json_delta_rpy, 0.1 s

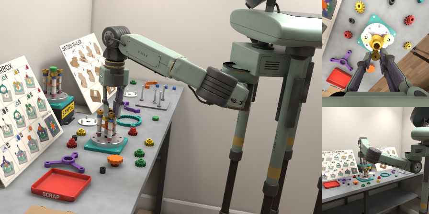R 681 12 135, 0 0 -100, -99 -17 0, 23. Base. Camera 951 1309 600, -30 -90 -31, -95 29 10

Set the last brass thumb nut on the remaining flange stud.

{"arm": {"position": {"x": -0.4, "y": 0.1, "z": 0.1}, "rotation": {"roll": 0.0, "pitch": 0.0, "yaw": -3.4}, "grip": 0.14}}
